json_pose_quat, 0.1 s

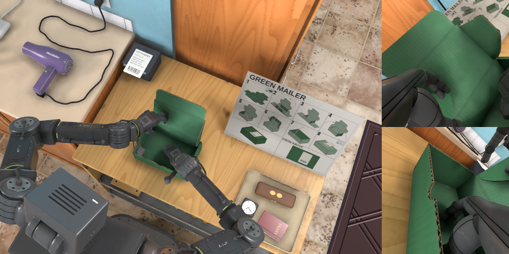R 438 -43 795, 0 0 -100, 60 80 0, 46, tips 13 10 104, 20 69 105, 5 69 105, -8 34 55, -17 33 50. L 501 43 915, 25 -11 -96, -89 36 -27, 45, tips 12 -10 105, 20 -68 106, 5 -66 105, -8 -34 55, -18 -33 50. Base. Camera 86 -252 2230, 33 13 -94, 41 -91 2
{"right": {"position": [0.438, -0.043, 0.795], "rotation": [0.000, 0.315, 0.949, 0.001], "gripper": 0.046, "thumb": [0.013, 0.010, 0.104], "index": [0.020, 0.069, 0.105], "middle": [0.005, 0.069, 0.105], "ring": [-0.008, 0.034, 0.055], "little": [-0.017, 0.033, 0.050]}, "left": {"position": [0.501, 0.043, 0.915], "rotation": [0.072, -0.553, 0.821, -0.117], "gripper": 0.045, "thumb": [0.012, -0.010, 0.105], "index": [0.020, -0.068, 0.106], "middle": [0.005, -0.066, 0.105], "ring": [-0.008, -0.034, 0.055], "little": [-0.018, -0.033, 0.050]}, "base": [0.000, 0.000, 0.000]}

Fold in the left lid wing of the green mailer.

{"right": {"position": [0.437, -0.044, 0.785], "rotation": [-0.001, 0.316, 0.949, 0.002], "thumb": [0.013, 0.013, 0.105], "index": [0.020, 0.068, 0.105], "middle": [0.006, 0.072, 0.107]}, "left": {"position": [0.487, 0.052, 0.914], "rotation": [0.047, -0.538, 0.833, -0.120], "gripper": 0.046, "index": [0.020, -0.068, 0.105], "middle": [0.006, -0.070, 0.106], "little": [-0.017, -0.033, 0.050]}}
